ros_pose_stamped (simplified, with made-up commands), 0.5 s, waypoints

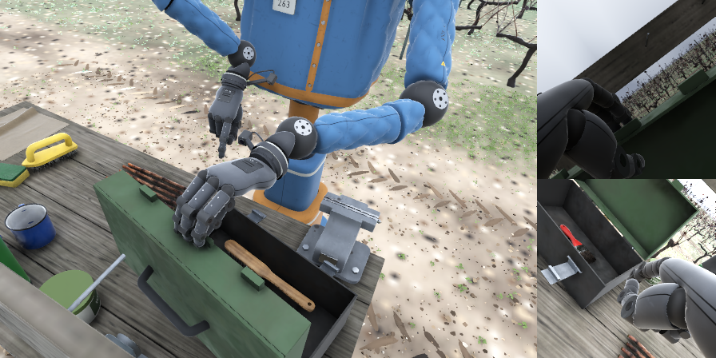R 340 -73 212, 9 1 -100, 99 14 9, 0, tips 35 77 95, 30 110 120, 6 40 64, -13 37 60. L 692 109 330, 67 -14 -73, -72 15 -68, 31, tips 17 -23 124, 26 -71 124, 6 -71 125, -15 -72 121. Camera 943 337 713, -69 -32 -65, -48 88 7
right_pose: {position: {x: 0.3399, y: -0.0733, z: 0.2124}, orientation: {x: 0.653, y: 0.756, z: 0.033, w: 0.029}}
right_gripper: {position: 0.0000}
right_thumb: {thumb_x: 0.0348, thumb_y: 0.0769, thumb_z: 0.0946}
right_index: {index_x: 0.0295, index_y: 0.1100, index_z: 0.1203}
right_middle: {middle_x: 0.0056, middle_y: 0.0400, middle_z: 0.0644}
right_ring: {ring_x: -0.0130, ring_y: 0.0375, ring_z: 0.0596}
left_pose: {position: {x: 0.6925, y: 0.1091, z: 0.3297}, orientation: {x: -0.586, y: 0.723, z: -0.285, w: 0.230}}
left_gripper: {position: 0.0313}
left_thumb: {thumb_x: 0.0166, thumb_y: -0.0231, thumb_z: 0.1235}
left_index: {index_x: 0.0257, index_y: -0.0708, index_z: 0.1244}
left_middle: {middle_x: 0.0056, middle_y: -0.0710, middle_z: 0.1247}
left_ring: {ring_x: -0.0148, ring_y: -0.0720, ring_z: 0.1211}

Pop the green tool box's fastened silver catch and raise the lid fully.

right_pose: {position: {x: 0.3395, y: -0.0733, z: 0.2126}, orientation: {x: 0.653, y: 0.756, z: 0.033, w: 0.029}}
right_thumb: {thumb_x: 0.0352, thumb_y: 0.0768, thumb_z: 0.0946}
right_index: {index_x: 0.0291, index_y: 0.1093, index_z: 0.1207}
right_middle: {middle_x: 0.0056, middle_y: 0.0400, middle_z: 0.0647}
right_ring: {ring_x: -0.0129, ring_y: 0.0375, ring_z: 0.0595}
left_pose: {position: {x: 0.7401, y: 0.0991, z: 0.3176}, orientation: {x: -0.582, y: 0.713, z: -0.303, w: 0.247}}
left_gripper: {position: 0.0421}
left_thumb: {thumb_x: 0.0166, thumb_y: -0.0176, thumb_z: 0.1235}
left_index: {index_x: 0.0264, index_y: -0.0786, index_z: 0.1245}
left_middle: {middle_x: 0.0056, middle_y: -0.0771, middle_z: 0.1246}
left_ring: {ring_x: -0.0155, ring_y: -0.0786, ring_z: 0.1208}
